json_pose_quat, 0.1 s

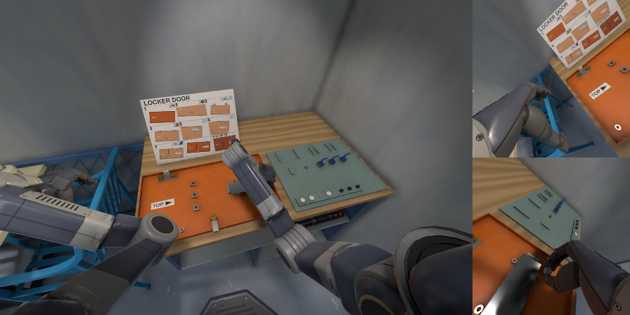R 508 -198 61, 0 0 -100, 7 -100 0, 10, tips 15 33 124, 24 59 125, 7 59 125, -10 42 56, -22 42 51. L 449 351 222, 0 0 -100, -100 0 0, 96, tips 15 12 123, 21 -106 124, 4 -106 125, -13 -107 122, -28 -104 102. Base. Camera 113 -15 666, 67 -13 -73, -19 -98 0
{"right": {"position": [0.508, -0.198, 0.061], "rotation": [0.002, 0.999, 0.034, -0.001], "gripper": 0.010, "thumb": [0.015, 0.033, 0.124], "index": [0.024, 0.059, 0.125], "middle": [0.007, 0.059, 0.125], "ring": [-0.010, 0.042, 0.056], "little": [-0.022, 0.042, 0.051]}, "left": {"position": [0.449, 0.351, 0.222], "rotation": [0.000, 0.707, -0.707, -0.001], "gripper": 0.096, "thumb": [0.015, 0.012, 0.123], "index": [0.021, -0.106, 0.124], "middle": [0.004, -0.106, 0.125], "ring": [-0.013, -0.107, 0.122], "little": [-0.028, -0.104, 0.102]}, "base": [0.000, 0.000, 0.000]}

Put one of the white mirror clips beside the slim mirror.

{"right": {"position": [0.510, -0.193, 0.046], "rotation": [0.000, 0.999, 0.034, 0.000], "gripper": 0.000, "thumb": [0.016, 0.044, 0.120], "index": [0.023, 0.053, 0.124], "middle": [0.006, 0.055, 0.123], "ring": [-0.011, 0.042, 0.056], "little": [-0.021, 0.042, 0.051]}}
